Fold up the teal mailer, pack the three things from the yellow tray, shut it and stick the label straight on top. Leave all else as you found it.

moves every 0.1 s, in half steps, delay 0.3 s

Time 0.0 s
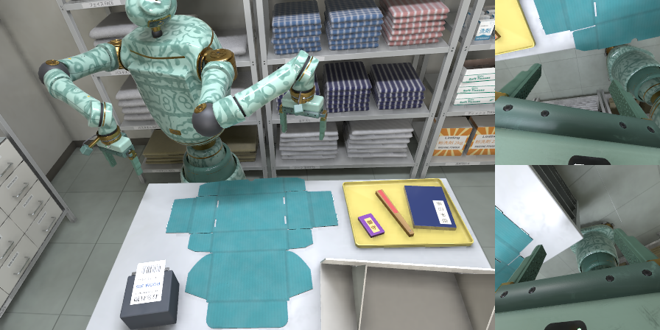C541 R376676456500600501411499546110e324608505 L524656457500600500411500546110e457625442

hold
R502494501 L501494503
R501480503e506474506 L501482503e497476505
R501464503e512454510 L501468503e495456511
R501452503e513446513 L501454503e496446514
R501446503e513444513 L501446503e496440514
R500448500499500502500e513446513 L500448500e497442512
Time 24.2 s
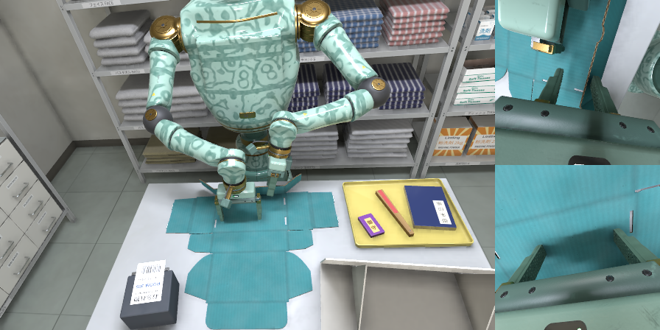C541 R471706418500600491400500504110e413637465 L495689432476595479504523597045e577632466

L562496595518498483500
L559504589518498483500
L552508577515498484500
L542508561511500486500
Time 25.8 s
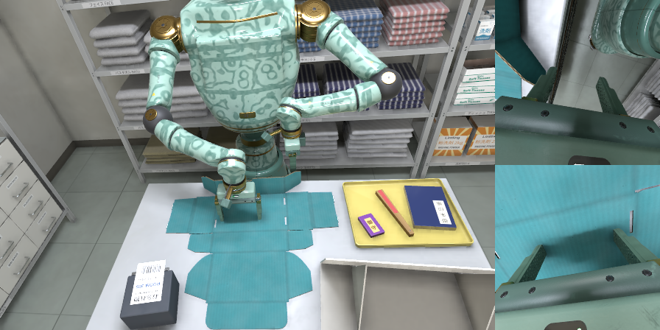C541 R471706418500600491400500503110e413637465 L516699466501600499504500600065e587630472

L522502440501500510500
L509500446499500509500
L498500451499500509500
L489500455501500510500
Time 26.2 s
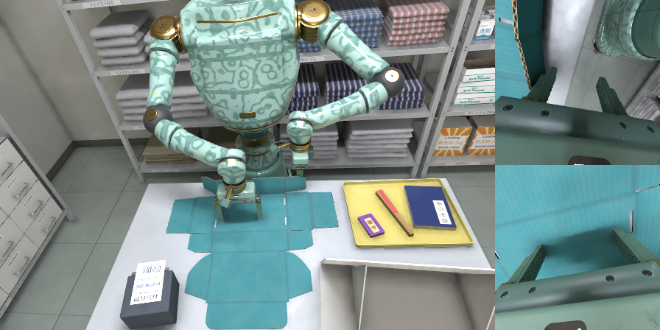C541 R471706418500600491400500503110e413637465 L521703455496600500505500600065e590631475

L481500456501498510500
L470498459499498509500
L461498465499500509500
L454500475501500510500
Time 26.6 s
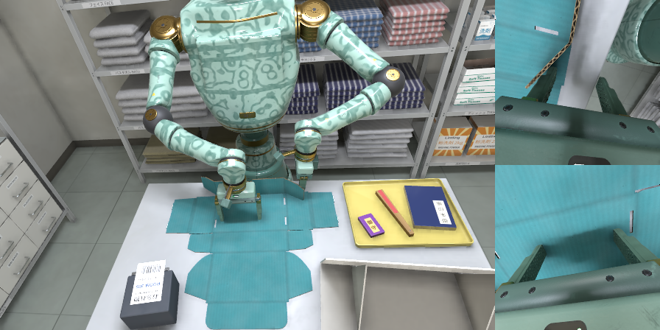C541 R471706418500600491400500503110e413637465 L520703445489599501505500600065e590630475

L450500482501500510500
L448498492499500509500
L448494502499500509500
L453492506501500510500
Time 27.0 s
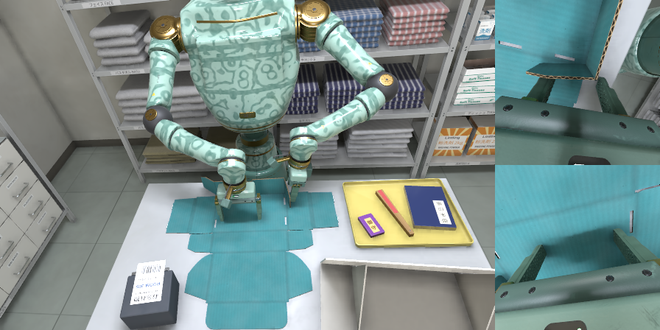C541 R471706418500600491400500503110e413637465 L511703438482598501504500600065e584632471

L457490503501500510480
L464490508
L472490513499500502467
L479490515
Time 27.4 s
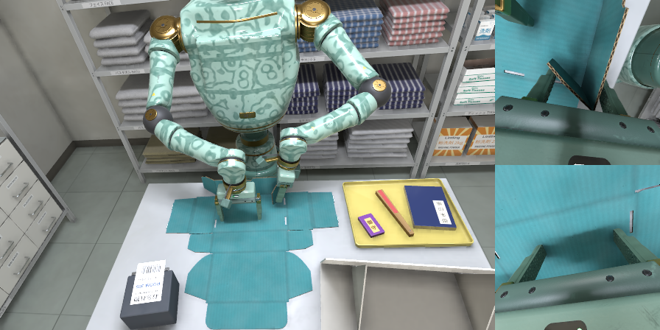C541 R471706418500600491400500503110e413637465 L501701438475597501504500600065e579634469

L487490513502500501483
hold
R501500498500500500500 L501500498500500500500
L501500498
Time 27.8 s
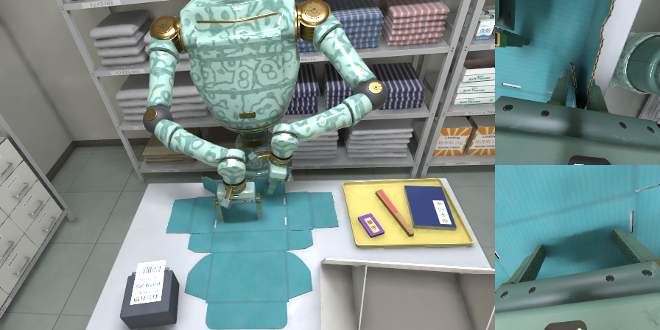C541 R471706418500600491400500503110e413637465 L495699441474596500504501600013e576635467

hold
hold
hold
R499506502
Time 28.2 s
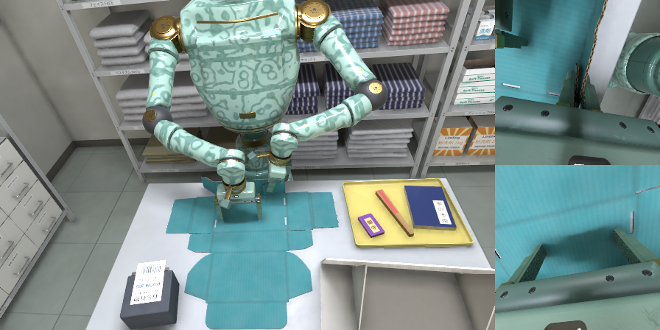C541 R471706418501600491400501503110e412637465 L495699441474597500504501600011e575635467

R499512502499500502500 L500500500500500500520
R499514502 L501496498
L503488495
L512466489
L521444485
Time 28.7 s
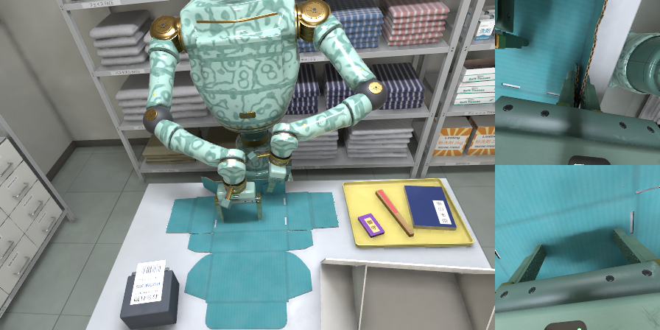C541 R471706418500600490400501503110e413637465 L495699441474597500504501600015e575635467

L527430484
L530432484503498499519
L533452471507476497500
L534476458508452495500
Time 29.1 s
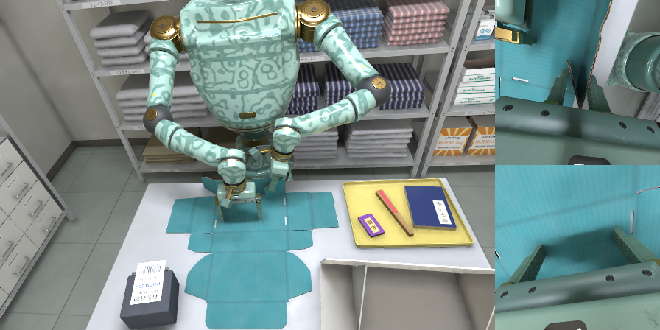C541 R471706418500600490400501503110e413637465 L497692439474597500504501600031e578630466

L535490449510442495500
L535494446512440493500
L532500447512442493500
L528508446510442495500
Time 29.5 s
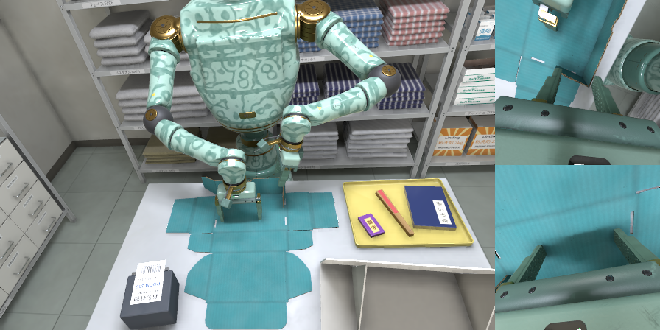C541 R471706418500600490400501503110e413637465 L504681433475597498486498599050e583623465

L526516445509440494500
L523520446510440492500
L520522447512442493500
L520526447510442495500
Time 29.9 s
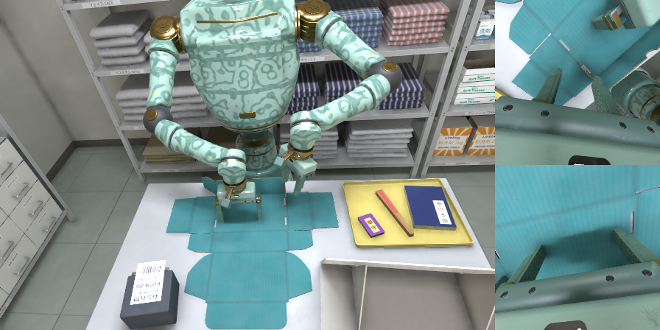C541 R471706418500600490400501503110e413637465 L512681422481598496444492582050e582620464

L518534450509442494500
L515540455509442494500
L511546462509446494500
L507550467506454494500
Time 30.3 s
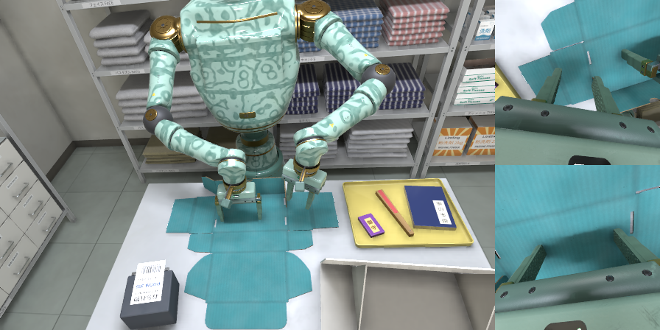C541 R471706418500600490400501503110e413637465 L517686410487599497413490548050e576620460

L504556472502474497500
L504556476501492498500
L502542487
L499526494
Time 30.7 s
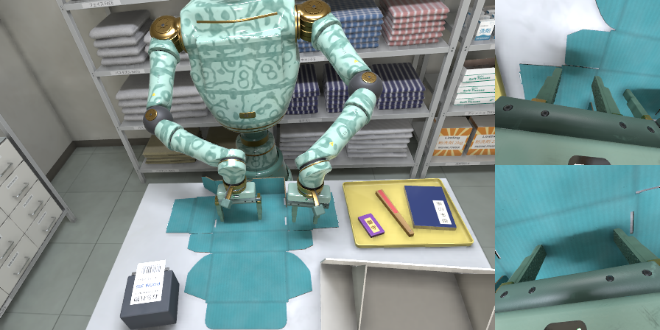C541 R471706418500600490400501503110e413637465 L519696401492600499401492509050e566623457

L500518500
L500516500
L500510500
hold
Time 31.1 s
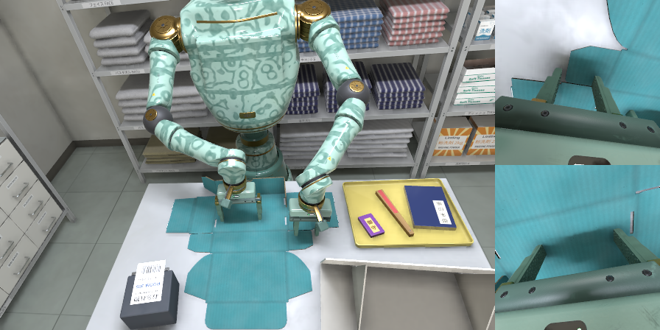C541 R471706418500600490400501503110e413637465 L520705398493600500400493505050e559628457

hold
L492508497500500500500
L483504496502502497500
L479504496
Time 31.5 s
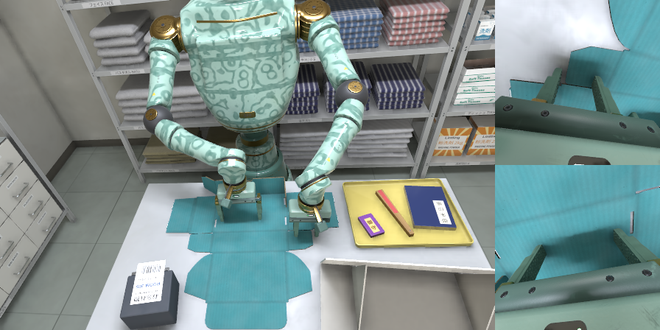C541 R471706418500599490400501503110e413637465 L520705398494600500400494505050e558628457

L482504498
L486502500
L486498500
L486492500
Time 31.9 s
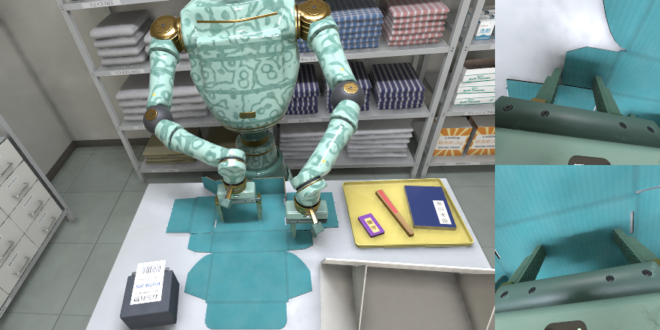C541 R471706418500600490400501503110e413637465 L518706398496600501400496505051e555628456

L486482500
L484468502499500509500
L480458501500500514500
L470448502502502516500
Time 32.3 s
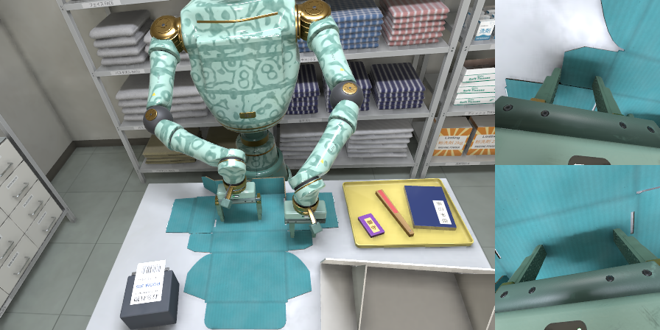C541 R471706418500600490400501503110e412637465 L517705397497600500400497505052e554628456

L458446502501502517500
L446452503501500517500
L438464503498500518500
L431480503496500517500
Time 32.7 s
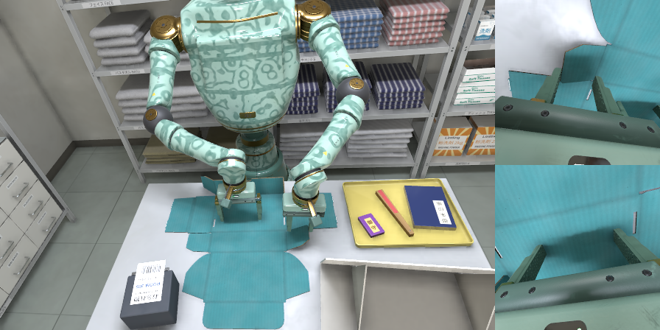C541 R471706418500600490400501503109e413637465 L514696398490599500401490505052e559624455

L428496504496500517500e481504497
L428516504497500519500
L437534502497500519500
L454548501498500518500
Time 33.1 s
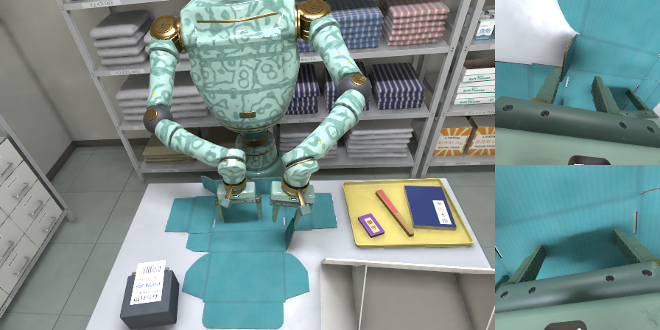C541 R471706418500599490400501503109e413637465 L503687398479598499402480505050e558622454

L461542501500500519500
L473536501501500517500
L483532501500500514500
L490528501499500509500
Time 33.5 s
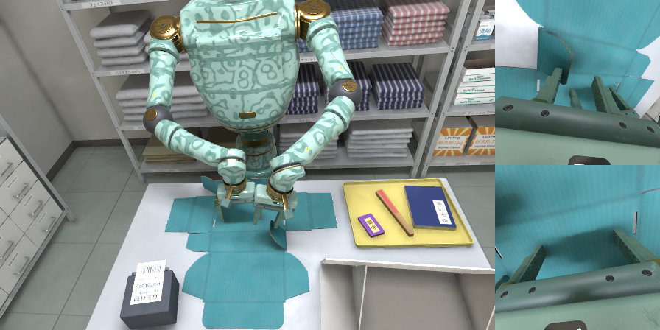C541 R471706418500600490400501503109e413637465 L489692399467594497406467505050e552627455

L496520499498500506500
hold
L501500498
L503490499501500498500
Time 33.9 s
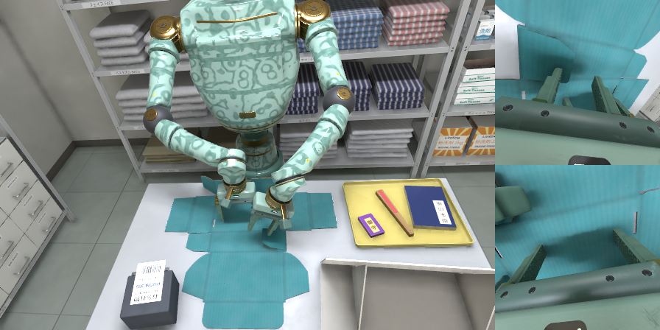C541 R471706418500600490400501503109e413637465 L485699399458591497409458506050e549632457

R499510502 L506480499502500497500
R498498503 L508468498504500493500
R496478507 L508460498504502491500
R495450508 L507454500504502491500
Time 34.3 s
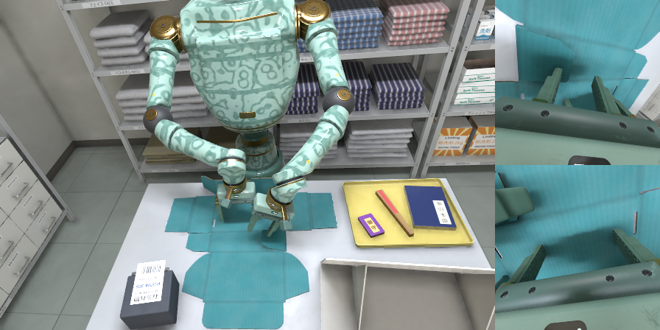C541 R471706418500600490400501503109e413637465 L485699399457590497410457506050e550632457

R492430512500494500500 L508452503503502492500
R490424515502474501500 L509454501503502492500
R482428520502454504460 L508460505502502489500
R473440530505446503460 L502484530499500483500
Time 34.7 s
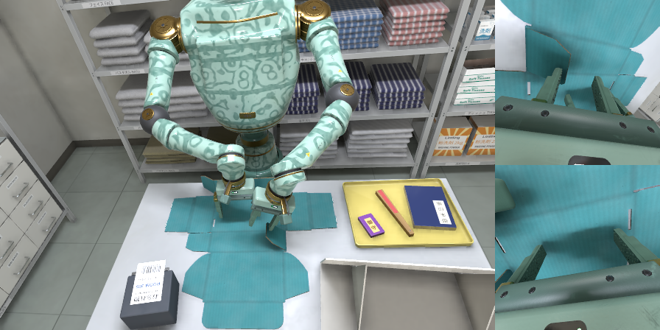C541 R470701419500600490400500503110e410635464 L487691399462593500407463505050e551627455

R463452543505444503462 L493510558494500480540e520488499
R455468552503442502500 L489526569493500478540
R450480555503442502500 L491530568494500477537
R447488556505442503500 L492542559494500477500
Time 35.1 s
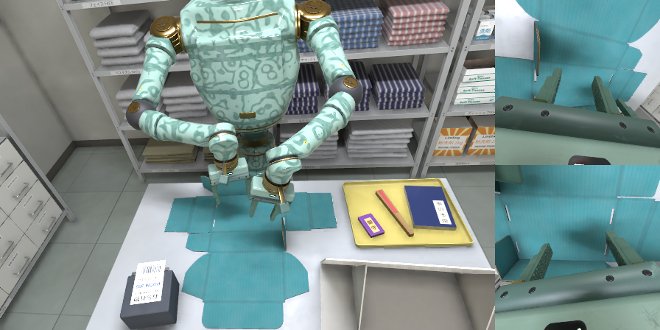C541 R466686424501600492403499475072e401628463 L488684401471596500404471505050e553622453

R446490558505442503500 L495552552493500478500
R449492560505442503500 L497562541493498478500
R454494563504442505500 L499562531493498478500
R462502569504442505500 L500548519495500485500
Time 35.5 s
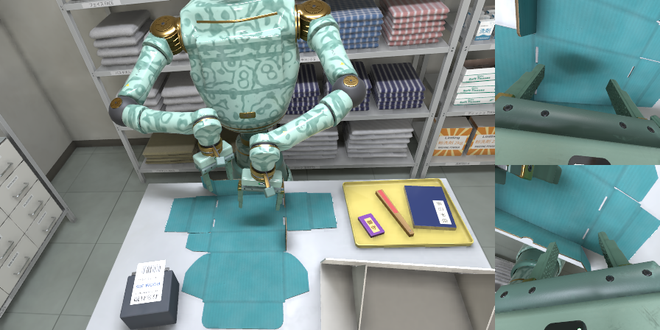C541 R456681435503600494423498436065e387626467 L486691415488599494401488506101e554622454

R474510574505442503500 L500528507
R484516576505444503500 L501520503
R493518574503446502500e484524528 L500518500
R496518569503462502500
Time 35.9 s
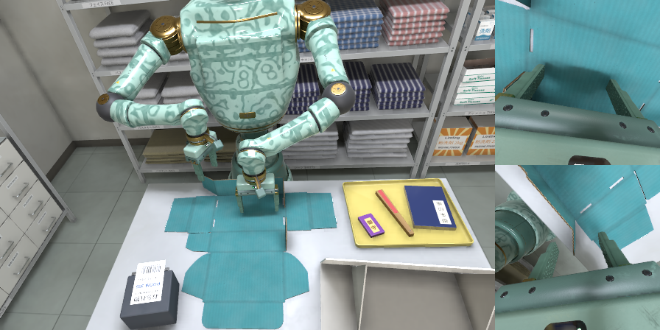C541 R446680449502600497457498410065e376626474 L486703422502599489400503506101e548627454

R495518559502480501500 L502512501
R497516546
R498510532502498501500
R499504516
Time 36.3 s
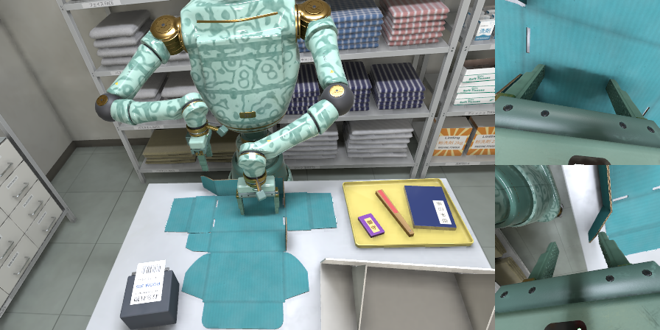C541 R444683465501600500493500400065e372630480 L486705422501599489400502506100e548628455

hold
hold
hold
hold
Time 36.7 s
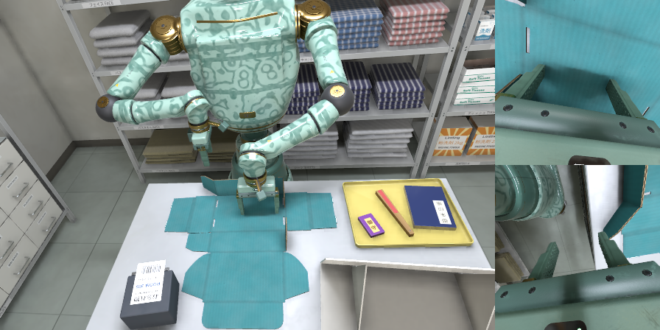C541 R443685472501600500497500400065e371632482 L486705422501599489400502506100e548628455

R496536499 L500512500501500498500
R494570498500502500500 L500514500500500500500
R500580493
R505574482500502500500
R486546462501502496500
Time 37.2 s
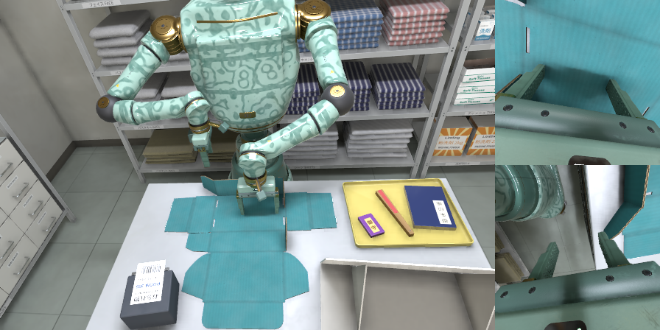C541 R443686472501600500497500400065e371633484 L486705422501599489400502506100e548628455

R466518449500500493500
R464504445499500490500
R474500445499500490500
R484500447498500492500
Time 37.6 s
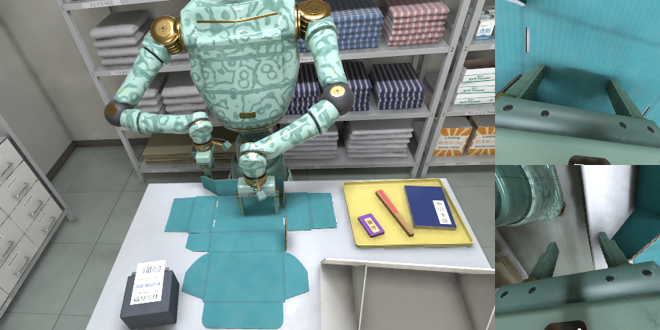C541 R442703468502600501495501400065e372640488 L486705422501599489400501506100e548628455

R496500452498500492500
R506500454499500490500
R514498452499500490500
R524498456499502490500
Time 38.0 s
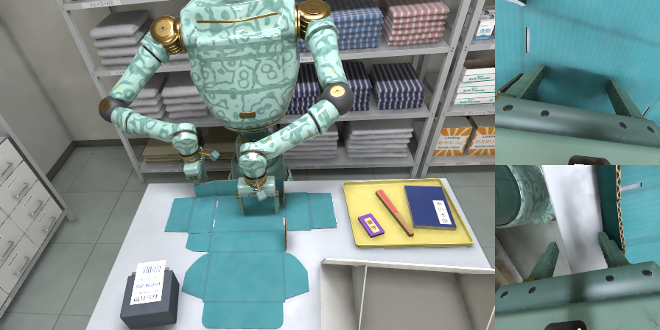C541 R436704456508600500495501400065e368637490 L486705422501599489400501506100e548628455

R533500460499502490500
R542500468498500492500
R549500477498500492500
R551498488499500490500
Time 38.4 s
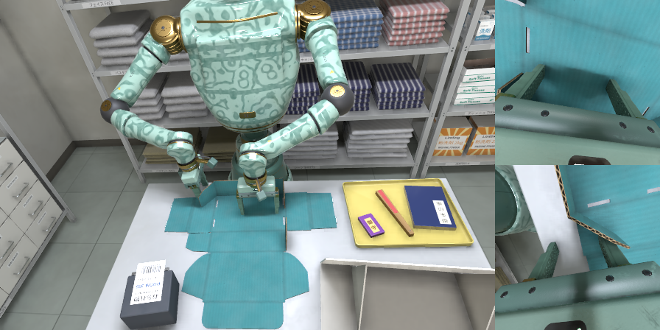C541 R439704447516599500495501400065e371638487 L486705422501599489400501506100e548628455

R551494495499500490500
R547492497499500490500
R542492498498500492480e519514496
R536490504499500494500
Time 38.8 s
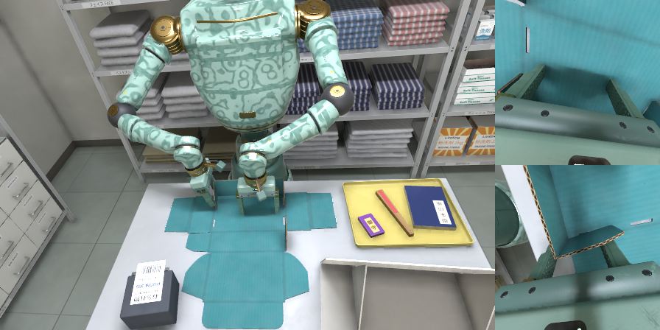C541 R449703442522597500495501400065e378640483 L486705422501599489400501506100e548628455

R531490511499500497460
R524490511
R515492510500500500460
R506496506
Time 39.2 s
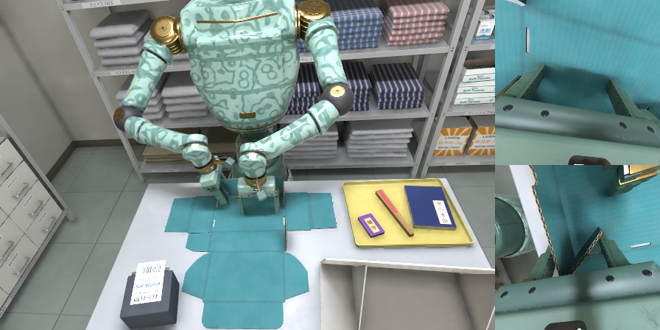C541 R459702442528596499495501400065e382643481 L486705422501599489400501506100e548628455

R501500503502500501460
R498500499502500501490
R498500499500500500493
hold
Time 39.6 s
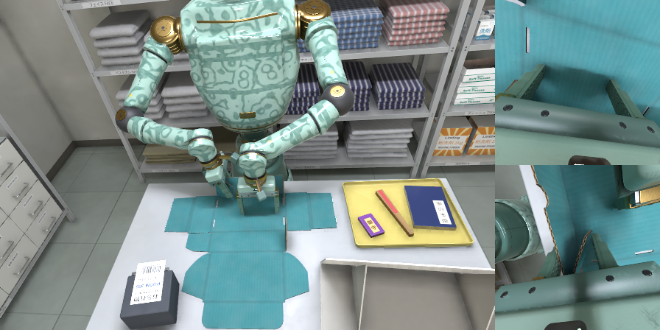C541 R462700444528596499495500400030e383643480 L486705422501599489400501506100e548628455

R498500499501500498497
hold
R499500497500500500496
hold
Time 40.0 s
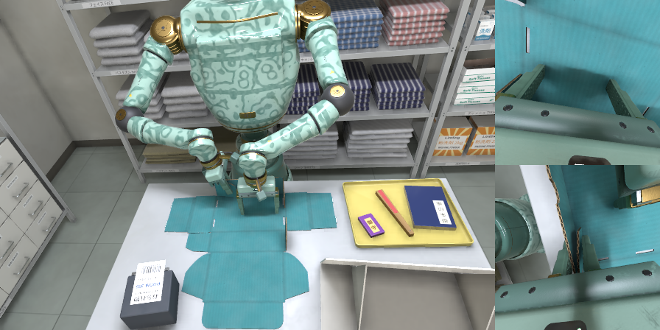C541 R462700444528596499495500400016e383643480 L486705422501599489400501506100e548628455

hold
hold
R500500500500498500519
R498498496
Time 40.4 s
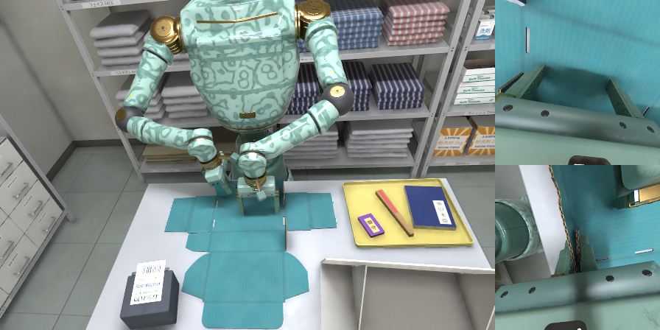C541 R462700444528596499494500400011e383643480 L486705422501599489400501506100e548628455

R495490492
R486468489
R475444486
R470430488
R470432488503504499520
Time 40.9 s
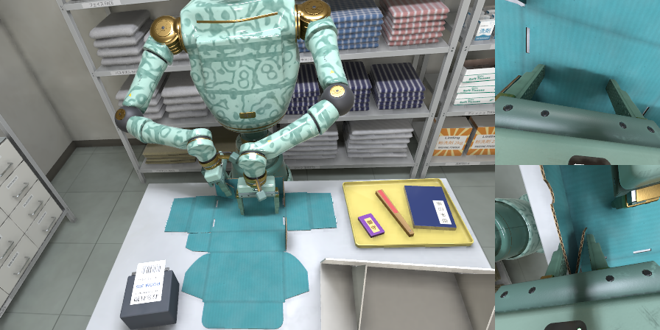C541 R462699443528596499495500400030e383642480 L486705422501599489400501506100e548628455

R466452475506526502500
R460474462511548505500
R458488454513558506500
R460494452511560505500
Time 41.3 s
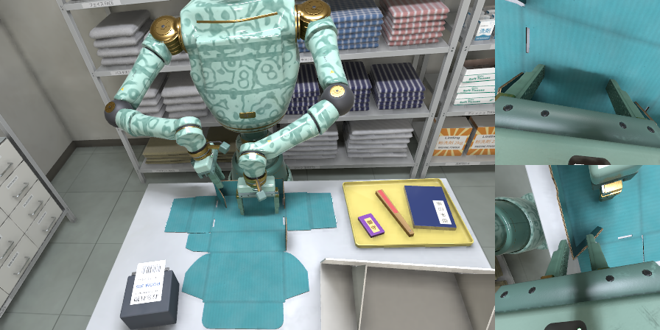C541 R456685441528596499494501400040e377634478 L486705422501599489400501506100e548628455

R461500451510560507500
R464508448510558507500
R470514447511558505500
R472518448511560505500
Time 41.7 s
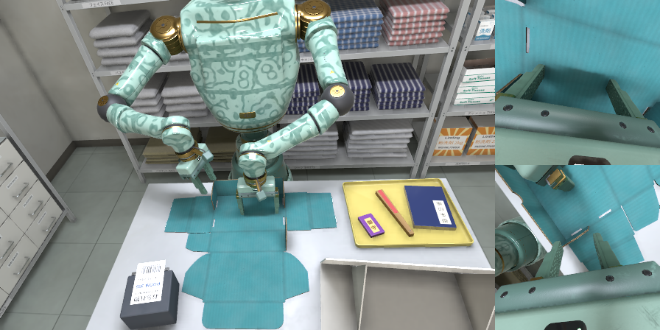C541 R447681432524597496455508411050e375629476 L486705422501599489400501506100e548628455

R472522448511560505500
R475528450510558507500
R476534453510558507500
R479538455510558507500
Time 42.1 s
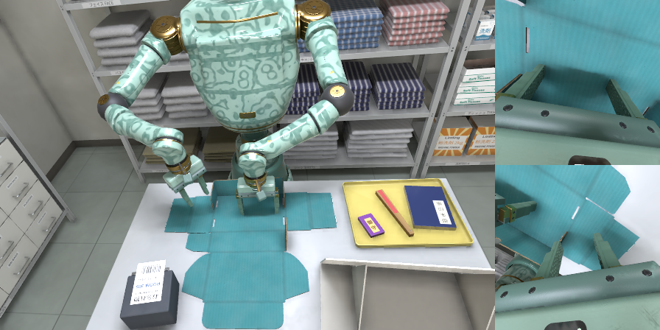C541 R440684421517598496420512441050e378627473 L486705422501599489400501506100e548628455

R485544461510554507500
R489550466508546505500
R491556473503528502500
R494556477
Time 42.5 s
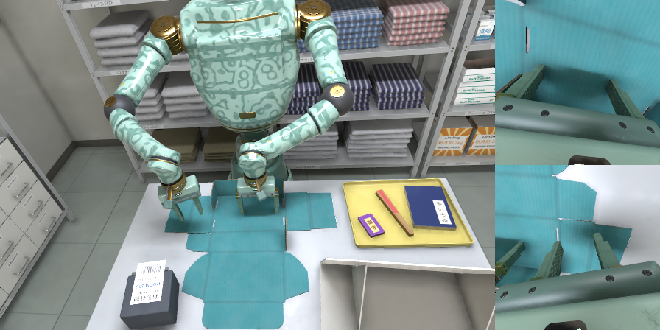C541 R435691410511599499402511483050e385627469 L486705422501599489400501506100e548628455

R497542486
R501526496
R501518498
R498516499
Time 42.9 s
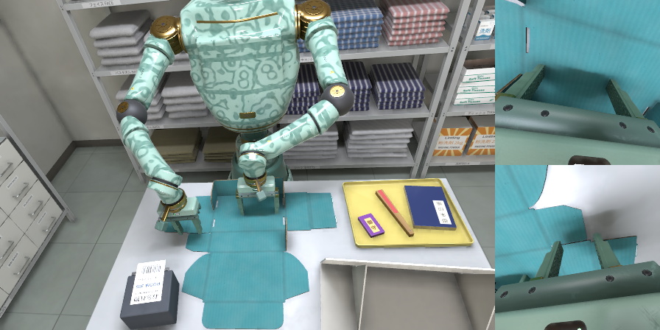C541 R433701405509600501401509506050e395631466 L486705422501599489400501506100e548628455

R498510499
hold
hold
R511508498502498501500
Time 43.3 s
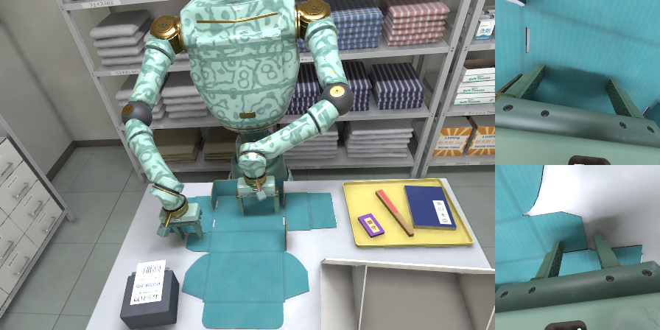C541 R433706403509600500401509506050e397632466 L486705422501599489400501506100e548628455

R520506494
R525504495500498500500
R524504496
R517502496
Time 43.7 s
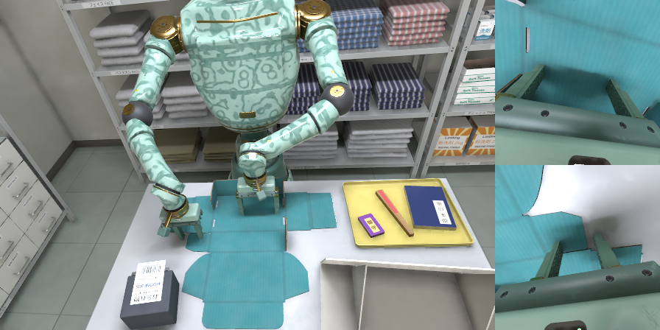C541 R433707403507600500400507506051e398632466 L486705422501599489400501506100e548628455

R513500499
R513492499
R513482499
R517468499499500490500
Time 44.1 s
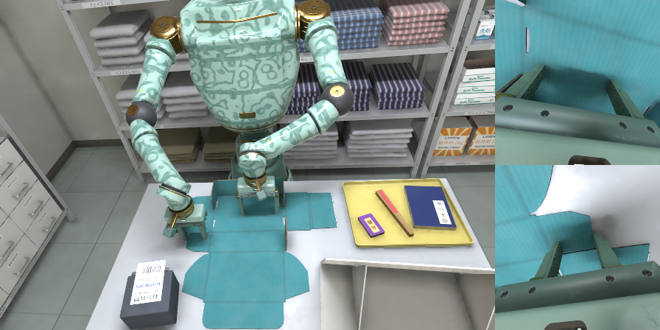C541 R436707403506600501400506506051e401632465 L486705422501599489400502505100e548628455

R520458499500500486500
R532450499499498483500
R543448500499498483500
R556454498499500483500
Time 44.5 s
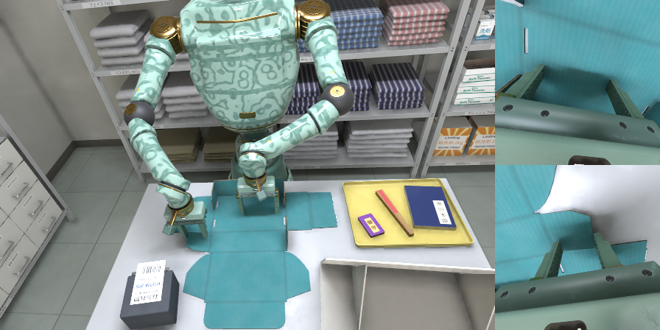C541 R437703403508600500400508506052e399631465 L486705422501599489400501505100e548628455

R564466497496500483500
R572482496495500482500
R574500496495500482500
R573520495496500481500
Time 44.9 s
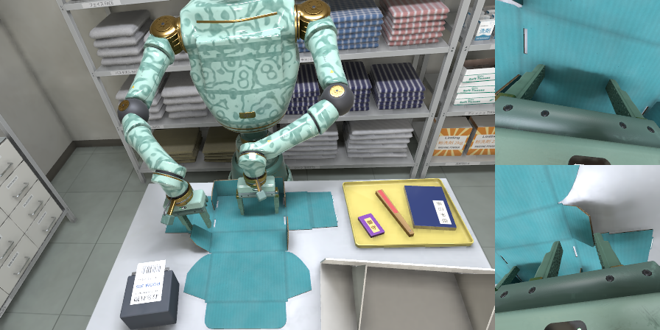C541 R443691402517598499402517506052e396628464 L486705422501599489400501505100e548628455

R561538494496502481500
R545552496496502481500
R540542497498500482500
R527536499498500484500
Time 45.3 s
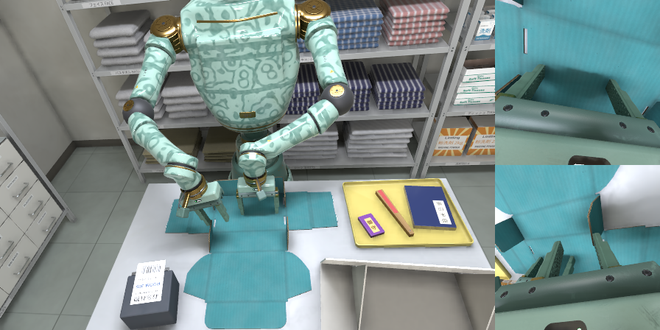C541 R459687402529596496404529505048e401629463 L486705422501599489400501505100e548629455

R520532499497500486500
R509528497498500489500
R506520499
R503510499499500497500
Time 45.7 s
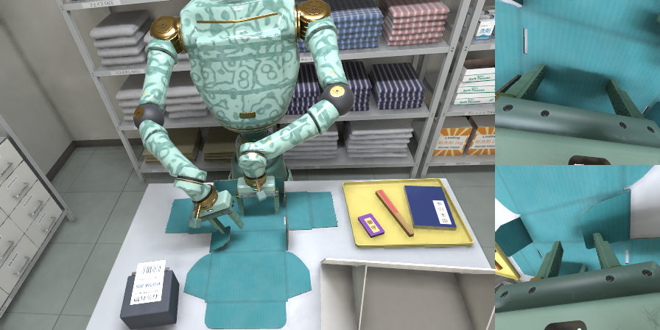C541 R467697401540591494409541506050e406635465 L486705422501599489400501505100e548628455

R500502500
R497486501
R493466500502500501500
R482442498498500513500
